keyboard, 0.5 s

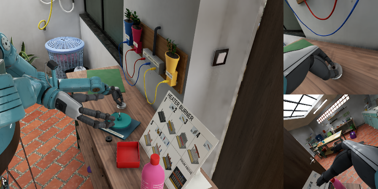R -85 428 586, 90 25 36, 36 3 -93, 96, tips 15 -12 123, 21 106 124, 4 106 125. L -80 851 1226, 49 87 -12, -25 0 -97, 11, tips 17 -26 124, 16 -59 125, 7 -45 62. Base. Camera 877, 3 54 84, 100 -5 0

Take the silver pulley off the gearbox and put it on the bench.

L> z18 thumb -1 11 0 index 0 -21 -1 middle 0 1 4
